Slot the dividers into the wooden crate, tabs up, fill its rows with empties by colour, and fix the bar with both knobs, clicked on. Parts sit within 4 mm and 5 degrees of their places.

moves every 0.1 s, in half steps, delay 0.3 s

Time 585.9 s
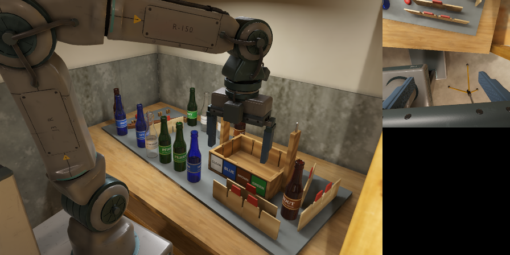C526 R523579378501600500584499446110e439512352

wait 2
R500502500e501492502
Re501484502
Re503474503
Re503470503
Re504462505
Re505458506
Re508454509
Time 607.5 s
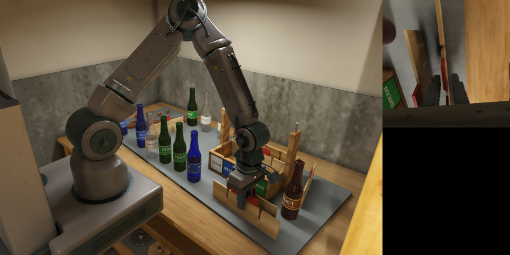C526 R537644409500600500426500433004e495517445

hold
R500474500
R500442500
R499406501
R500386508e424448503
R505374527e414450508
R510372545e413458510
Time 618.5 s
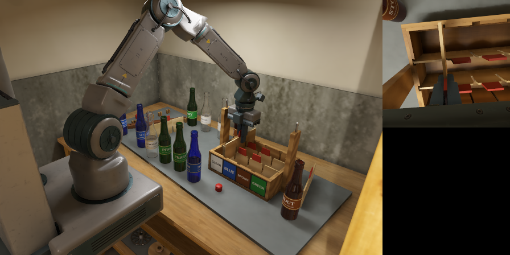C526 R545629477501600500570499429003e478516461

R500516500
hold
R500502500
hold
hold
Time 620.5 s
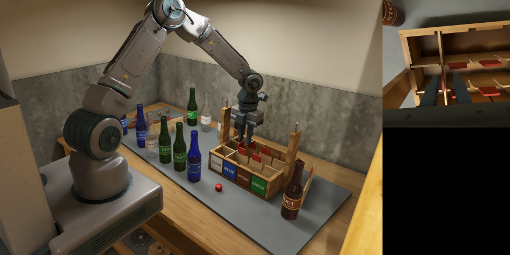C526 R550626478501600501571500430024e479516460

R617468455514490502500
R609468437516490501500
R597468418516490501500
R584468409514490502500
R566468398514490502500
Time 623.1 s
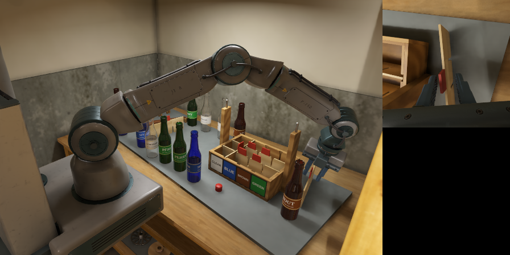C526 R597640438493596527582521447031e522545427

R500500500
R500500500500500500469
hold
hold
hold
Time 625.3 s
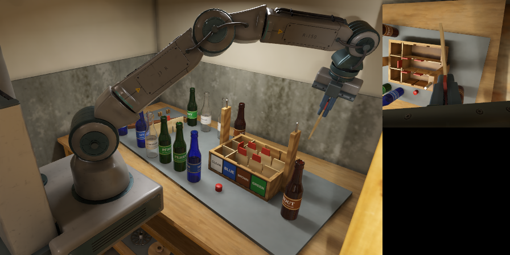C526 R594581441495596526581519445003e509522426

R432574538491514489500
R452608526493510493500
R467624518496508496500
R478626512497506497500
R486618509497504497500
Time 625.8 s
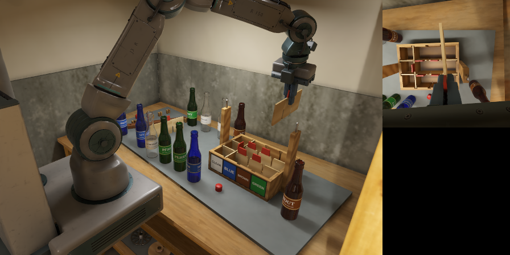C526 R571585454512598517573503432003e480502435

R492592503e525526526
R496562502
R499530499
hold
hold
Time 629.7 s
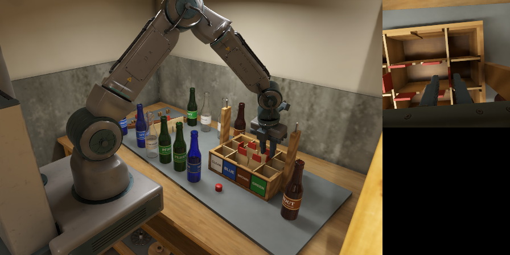C526 R564627457514598514570500429024e489511442

R374484561495504506500e410470513
R377492566495504506503e417478516
R380496575495506506500e424486518
R385494579495506506500e430490517
R388494587495504506500e437496521
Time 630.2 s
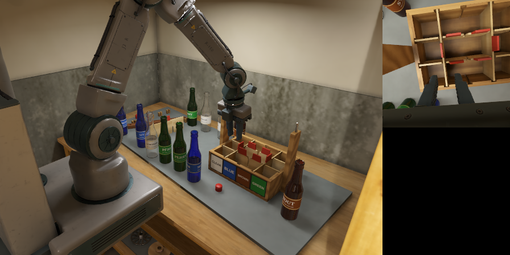C526 R534617469512599510567500426028e466499443

R394494592496504504500e442502525
R400496601497504506500e448510533
R407494605497506506503
R413494610496506507500
R417494614495504506500
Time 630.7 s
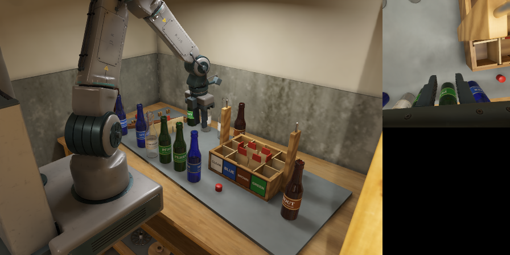C526 R505616490508600506564499423031e448497448

R426494619496504504500
R432494622499504504500
R440496619499504504500
R450496611497504506500e479554562
R463496588
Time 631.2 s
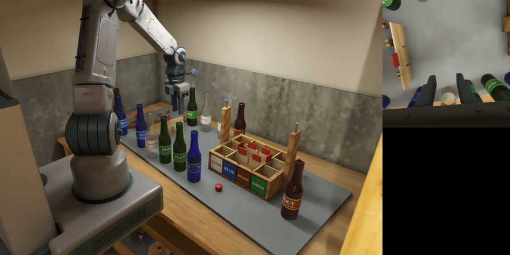C526 R482614518504600502561499421034e437504460

R476498562500502503500
R490498529
R499500510
hold
hold
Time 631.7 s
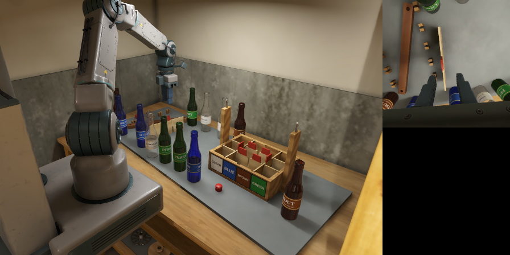C526 R470613543500600500558499419034e433515474

R500522497
R499548499
R497576500
R497592500
R501598499
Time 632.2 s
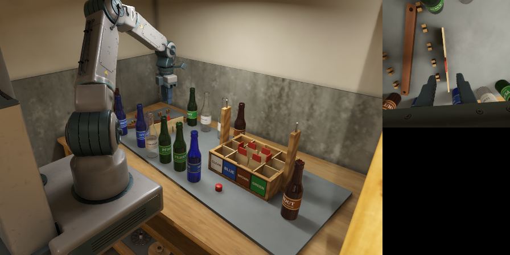C526 R470616544500600500558500419034e433516475

R501592499500500500500
R501574499
R499552499
R500530500
R500514500
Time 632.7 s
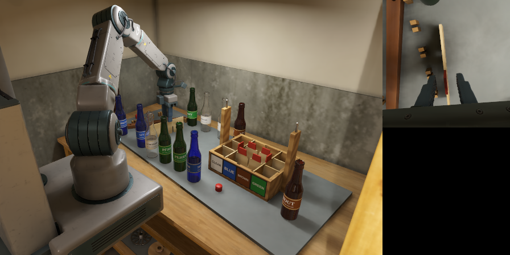C526 R470640544500600500558500419034e435527484

hold
hold
R500500500500500500466
hold
hold
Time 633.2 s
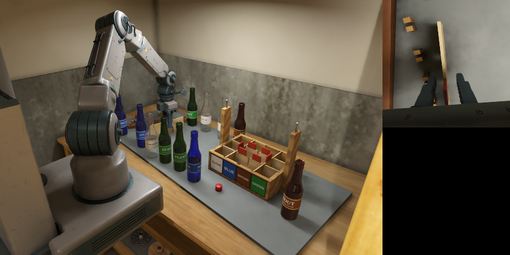C526 R470644544500600500558500419034e436529485

hold
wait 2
R500474500
R500446497
R502410489e486452465
R507394474
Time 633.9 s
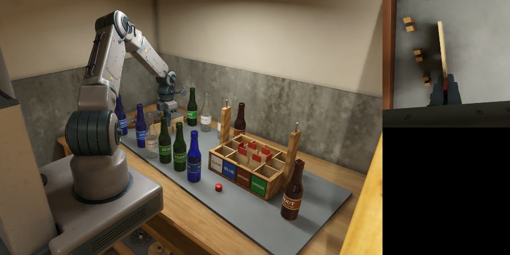C526 R470644544500600500558500419003e436529485

R515396454500498500500
R525414434
R531424422500496500500
R535426418
R537422415497496500500
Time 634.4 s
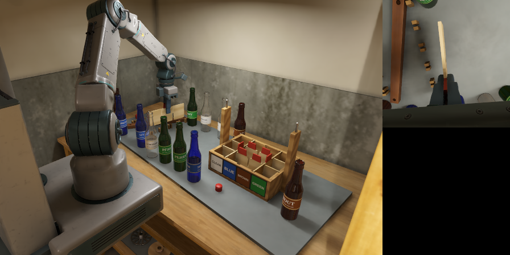C526 R471624539500600500558500419003e434517476

R543420415497496500500
R546422420
R548426424500498500500
R555434423500496500500
R563442417
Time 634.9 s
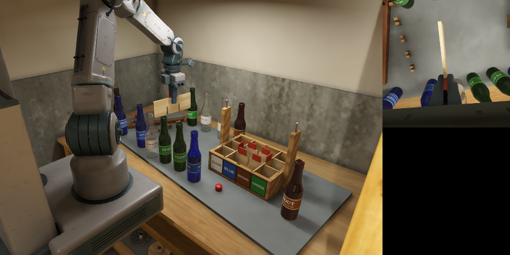C526 R480604519500600500561500421003e437501456

R575446412500496500500e517478445
R585446413499494499500e518484454
R591446418
R593450425499496499500
R588464437500496500500
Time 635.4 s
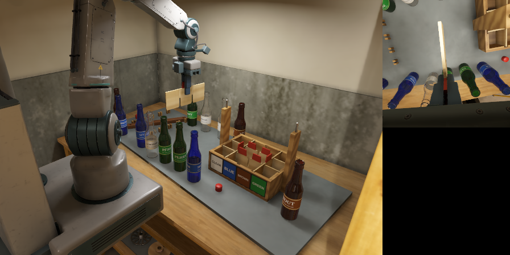C526 R495588498500600501563500423003e442492438

R583482448500496500500
R582504455500496500500
R583524459500496500500
R583558462
R581590468499498499500
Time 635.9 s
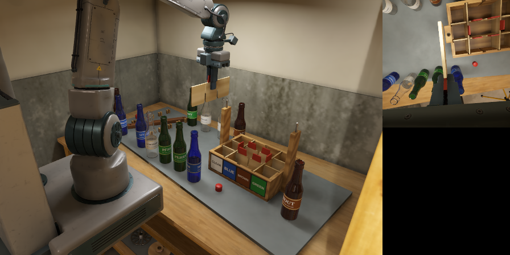C526 R518577480500600500567500425003e448491433

R581608471499496499500
R581608474e578554557
R580602475501498499500e580558549
R574594481501498499500e577558538
R557574488e562548524
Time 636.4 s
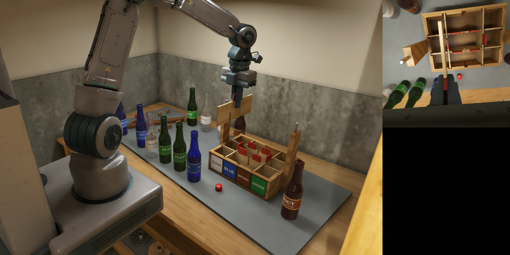C526 R541596470500600499569500428003e467502449

R541550491501498499500
R520524496
hold
hold
hold
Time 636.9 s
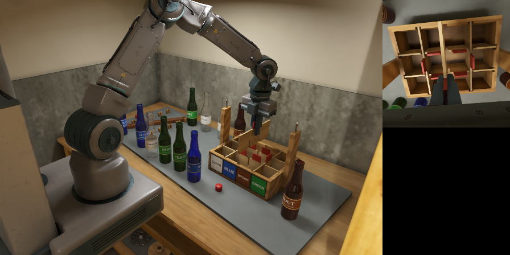C526 R556616466500600500570500429003e481513455

hold
R501520501
R500542503
R500550503
R500542500
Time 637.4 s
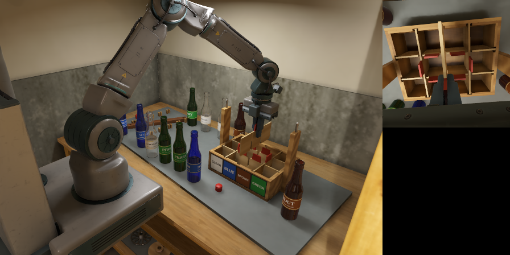C526 R556616466500600500570500429003e481513455

R499546499
R500556500
R500566500
R501566499
R500552500
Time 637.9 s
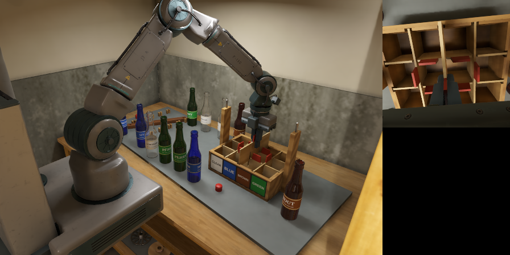C526 R556628467500600500570500429003e485517457

R500536500
R500516500
hold
hold
R501502499500500500521
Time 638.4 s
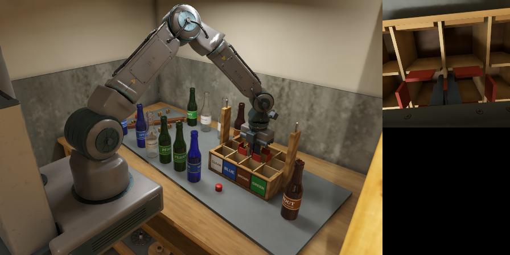C526 R556641467500600500570500429003e490524459

hold
hold
hold
R499498501
hold
hold
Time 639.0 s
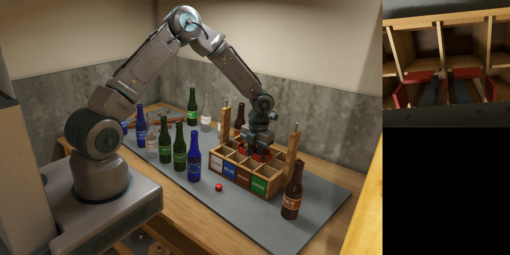C526 R556642466500600500570500429024e491524459

hold
hold
hold
R500476500e487490502
R500448503e477476498
R498418514500502500500e464464495
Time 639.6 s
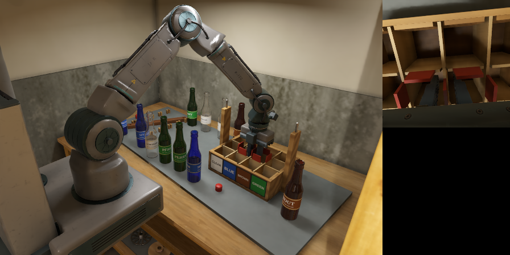C526 R556642467500600500570500429024e491524459

R497404530500504500507e459464495
R494402560500508500500e456474506
R492408585500512500522
R491416605500514500500
R489422609499514501506
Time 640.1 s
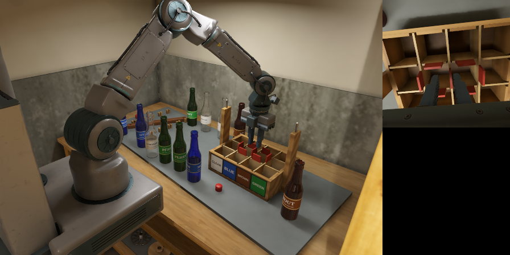C526 R555625471500600500569500427031e484518459

R491432611499516501500
R489444612500516500500
R490460615500516500500
R489474609501514501500
R493486588501512501500
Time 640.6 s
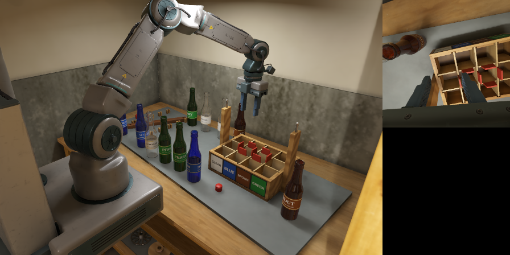C526 R553604497500600499559499419052e476518465

R494492560501508499500
R497494530501504499500
hold
hold
hold
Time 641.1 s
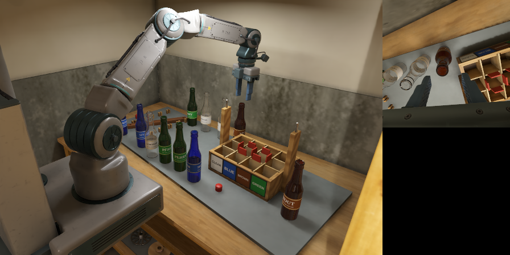C526 R551599519500600500550499414052e477527473

hold
hold
R501526501
R502552507e502524518
R502568507
R502562504
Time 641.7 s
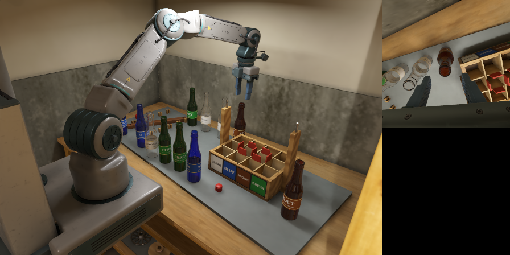C526 R551599520500600500550500413052e477527473

R499542499
R499522499
R500508500
hold
hold
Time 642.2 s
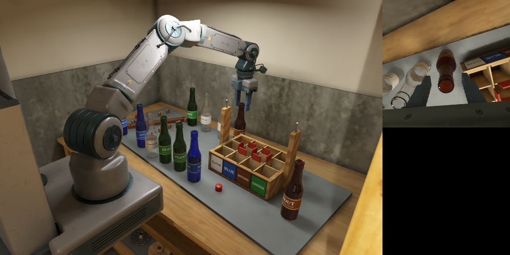C526 R551612521500600500550500413052e478533476

R500500500500502500460
R500500500500502500460
R500500500500500500468
hold
hold
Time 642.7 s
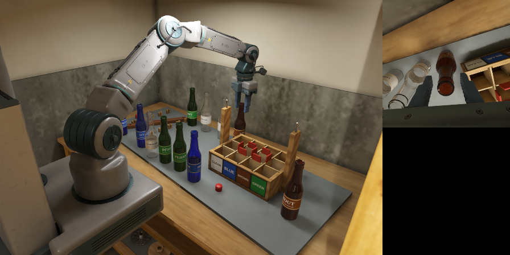C526 R551614521500600500550500413032e478533476

hold
R500474500
R500446500
R501412496
R505396486
R518402460
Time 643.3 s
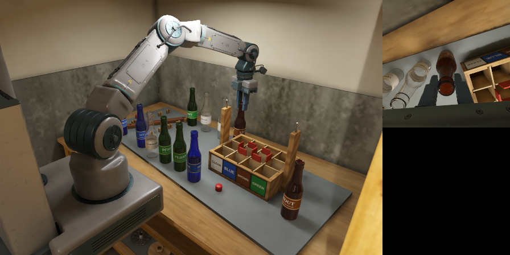C526 R551611521500600500550500413027e478532476

R529422429
R539446401e507462460
R547458386
R550466380
R551468379
